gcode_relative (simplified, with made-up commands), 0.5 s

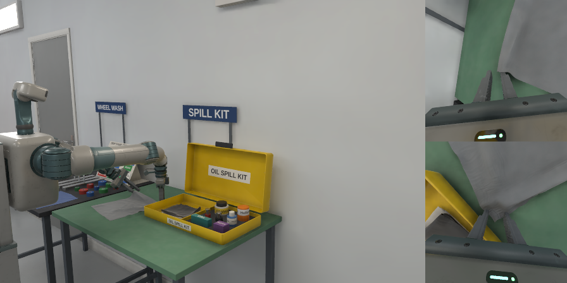R 751 -22 14, 0 0 -100, 71 71 0, 40. L 775 254 30, 64 -34 -69, -77 -28 -58, 22. Base. Camera -503 -1559 697, 73 66 -16, 67 -74 -1

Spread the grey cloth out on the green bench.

T1 G91 G1 X0.0 Y-1.2 Z2.0 A0.0 B0.0 C0.0 S40.4
T2 G91 G1 X7.4 Y9.7 Z1.0
